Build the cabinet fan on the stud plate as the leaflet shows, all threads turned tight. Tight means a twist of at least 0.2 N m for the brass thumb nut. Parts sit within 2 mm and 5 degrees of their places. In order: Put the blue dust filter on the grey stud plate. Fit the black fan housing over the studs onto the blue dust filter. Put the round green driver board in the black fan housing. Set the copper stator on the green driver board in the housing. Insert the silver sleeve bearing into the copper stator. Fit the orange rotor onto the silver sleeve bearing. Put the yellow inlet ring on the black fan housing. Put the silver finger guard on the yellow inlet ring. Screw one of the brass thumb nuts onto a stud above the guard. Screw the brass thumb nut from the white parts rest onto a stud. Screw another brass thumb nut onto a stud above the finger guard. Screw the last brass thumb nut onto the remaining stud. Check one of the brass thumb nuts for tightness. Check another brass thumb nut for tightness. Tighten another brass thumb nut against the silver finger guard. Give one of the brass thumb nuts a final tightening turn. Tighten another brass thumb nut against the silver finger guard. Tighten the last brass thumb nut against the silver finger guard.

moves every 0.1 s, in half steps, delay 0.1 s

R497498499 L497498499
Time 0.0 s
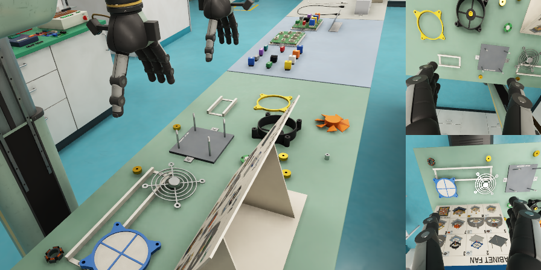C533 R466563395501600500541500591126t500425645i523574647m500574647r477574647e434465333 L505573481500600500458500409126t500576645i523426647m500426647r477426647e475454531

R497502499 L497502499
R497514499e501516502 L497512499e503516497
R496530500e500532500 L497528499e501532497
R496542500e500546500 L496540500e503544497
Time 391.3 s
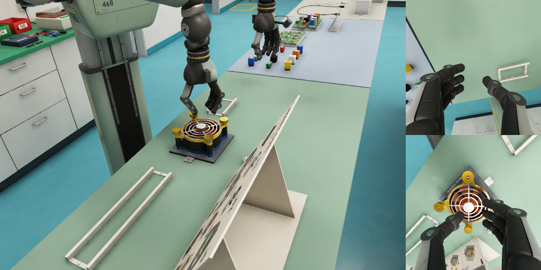C533 R493610462500600501588499547034t500474645i523525647m500525647r477524647e432510431 L547600540500600500427500431034t500527645i523475647m500475647r477475646e546515611

R557510507503418497500
R550514506501426497500
R538518504500438496500
R521526504501462497500
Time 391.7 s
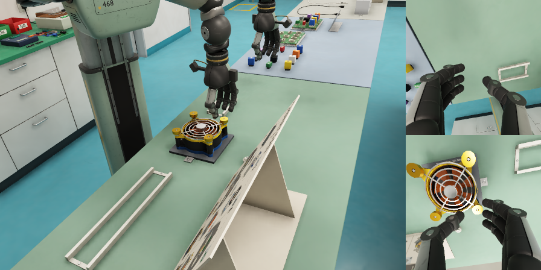C533 R505613463500600503548497587034t500474645i523525647m500525647r477524647e441509440 L547601540500600500427500431034t500527645i523475647m500475647r477475646e546515611

R505530502
R497528499
R496520500499500498500
R496512501
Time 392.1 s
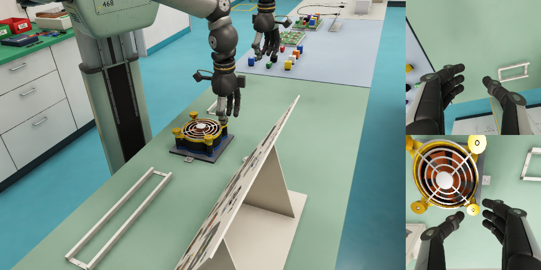C533 R509620463500600503533497594034t500474645i523525647m500525647r477524647e444512443 L547601540500600500427500431034t500527645i523475647m500475647r477475646e547515611

hold
hold
hold
hold
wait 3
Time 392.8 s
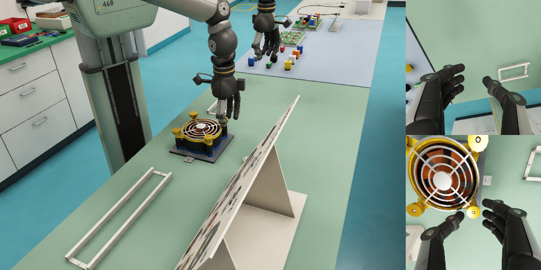C533 R509621463501600503533497594034t500474645i523525647m500525647r477524647e444513443 L547601540500600500427500431034t500527645i523475647m500475647r477475646e546515611

hold
R496498501t500502500i500497500m500497500r500497500
Rt500506500i500493500m500493500r500493500
R496498501500506500500t500509500i500490500m500490500r500490500
R496498500500514500500t500511500i500489500m500489500r500489500
R496498500500528500500t500510500i500495500m500494500r500495500e499504498
R495498498500540500500t500499500i500495500m500500499r500495500
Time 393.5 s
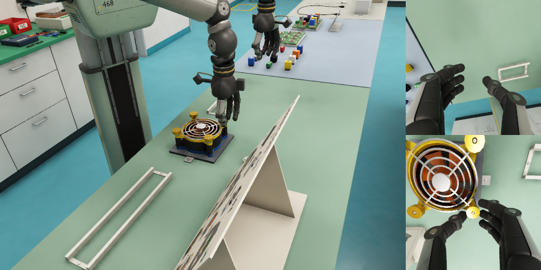C533 R508621464501600503538497593020t500480645i523516647m500518647r477516647e444514443 L547601540500600500427500431034t500527645i523475647m500475647r477475646e546515611

R495500498500554500500t500506497i500498498m500493497r500498498
R494500500500564500500t500513494i500494497m500489496r500494497
R494498500500568500500t500521491i500490496m500486496r500490496
R494498500500562500500t500518492r500492497
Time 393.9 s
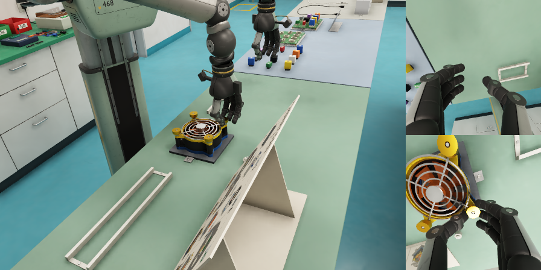C533 R508621463502600503570497572014t500484644i523511645m500515646r477511645e443517441 L547601540500600500427500431034t500527645i523475647m500475647r477475646e546515611

R494498502500538500500m500487496
R497498503m500486495
Rm500485494
hold
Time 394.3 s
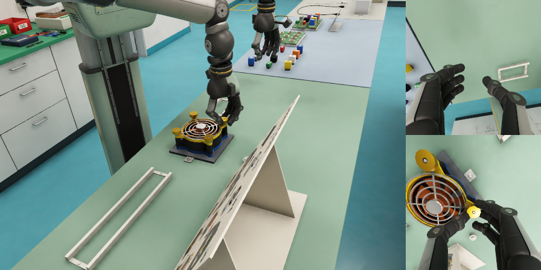C533 R508621462503600502588497548014t500485644i523511646m500517647r477503642e441520439 L547600540500600500427500431034t500527645i523475647m500475647r477475646e546515611

R498498505500502500500
R498498505500514500500e503496503
R496498506500526500500
R496498506500530500500
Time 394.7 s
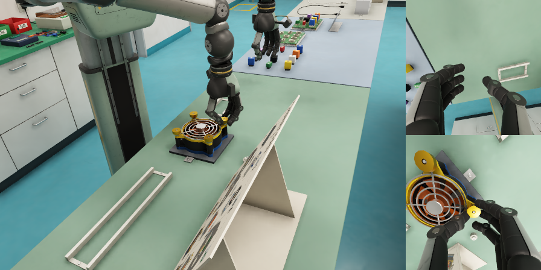C533 R507621462503600502590497544015t500485644i523511646m500518647r477503642e441519439 L547601540500600500427500431034t500527645i523475647m500475647r477475646e546515611

R496498506500530500500
R498498505500520500500
hold
hold
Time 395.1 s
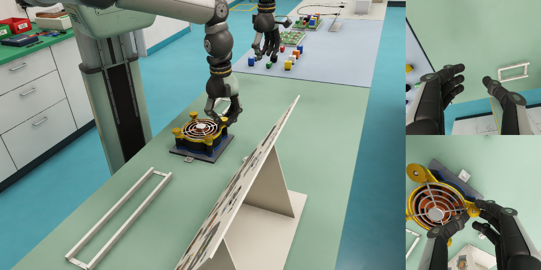C533 R507621462503600501597497526014t500485644i523512646m500517647r477503642e441521438 L547601539500600500427500431034t500527645i523475647m500475647r477475646e546515611

R497498508500514500500
R497498508500528500500
R495498509502532499500
R495498509502530499500
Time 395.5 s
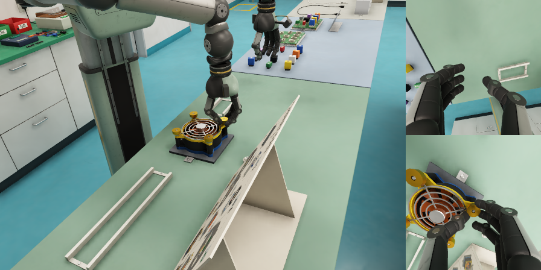C533 R507621462503600500599497515013t500485644i523512646m500516647r477503642e441521438 L547601540500600500427500431034t500527645i523475647m500475647r477475646e546515611

R497498510500518500500
hold
hold
Rt500512495i500493497m500489496
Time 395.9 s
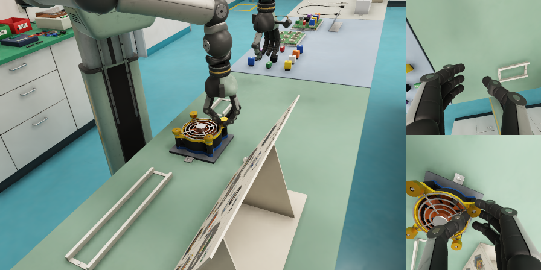C533 R507621462503600500600497502014t500485644i523512646m500517647r477503642e440523438 L547600540500600500427500431034t500527645i523475647m500475647r477475646e546515611

Rt500504499i500498499m500496499
Rt500499500i500501500m500500501
Rm500501500r500501500
R500498504t500500499i500502500r500502500
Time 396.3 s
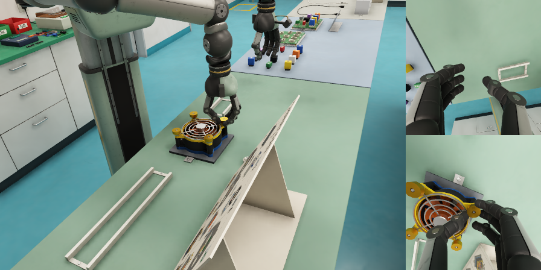C533 R507621462503600500600497501018t500482645i523512646m500518648r477503642e440523438 L547600540500600500427500431034t500527645i523475647m500475647r477475646e546515611

Rt500500499i500502500m500500499
Rt500499499i500504500m500502499r500504500
Rt500494500i500509500m500506499r500511502
Rt500490500i500511500m500509499r500517503
Rt500490501i500509501m500506500r500516504
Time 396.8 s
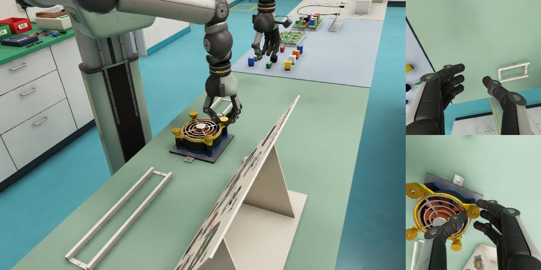C533 R507621463503600500600497502023t500480644i523516646m500521647r477508643e441523438 L547601540500600500427500431034t500527645i523475647m500475647r477475646e546515611

Rt500495500m500502500
Rt500499500r500506501
Rt500501500m500499500
Rr500502500
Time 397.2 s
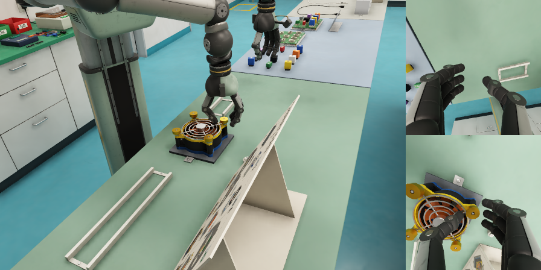C533 R507621463503600500600497502036t500472645i523525647m500526646r477523646e441523438 L547601540500600500427500431034t500527645i523475647m500475647r477475646e546515611

hold
hold
R496480501
R495462498499496498500e498462501
R490460480500470500500e492444497
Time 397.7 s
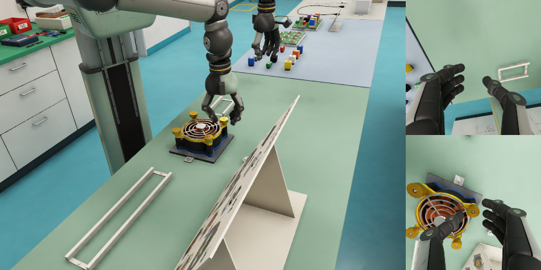C533 R507619463503600500600497502035t500473645i523525647m500526646r477525646e440522438 L547601540500600500427500431034t500527645i523475647m500475647r477475646e546515611

R481472464501442502500e486450493
R476484451501422502500e478470483
R473494444500410500500
R472498442502406499500
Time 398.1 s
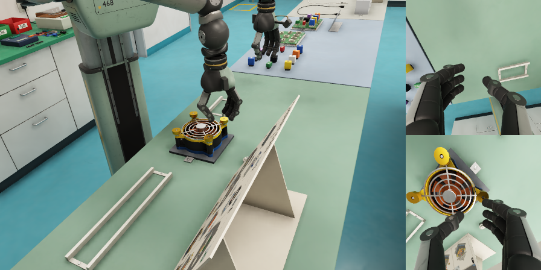C533 R503614455502600501588497547035t500473645i523525647m500526646r477525646e437512436 L547601540500600500427500431034t500527645i523475647m500475647r477475646e547515611

R474498446502408499500
R475500448502410499500
R477504453502420499500e490480497
R484518470500450500500
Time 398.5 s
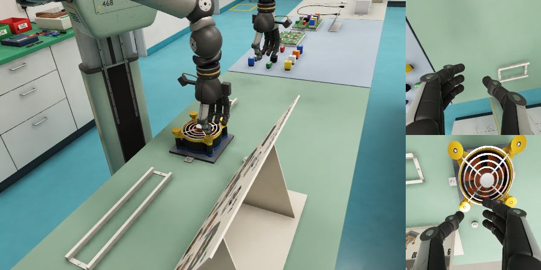C533 R498614443501600503540496592035t500473645i523525647m500526646r477525646e431507432 L547601540500600500427500431034t500527645i523475647m500475647r477475646e546515611

R491530489500480500500
R495532498500494500500
R498524501
R498512501
